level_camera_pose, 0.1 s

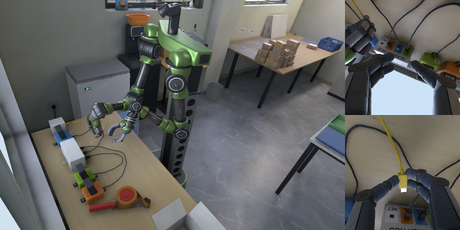R -381 1042 1075, 5 100 -5, 85 -7 -52, 10, tips 0 -13 144, 12 14 146, -12 14 146. L -249 955 974, -71 67 -22, 55 33 -77, 30, tips 0 24 145, 12 -23 146, -12 -23 146. Base. Camera 1906, 8 60 79, 99 -13 0
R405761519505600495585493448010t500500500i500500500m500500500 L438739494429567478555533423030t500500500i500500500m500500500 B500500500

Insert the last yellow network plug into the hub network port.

R392761508505600494566492425000t500526485i500476489m500477488 L438739494429567478555533423031m500499500
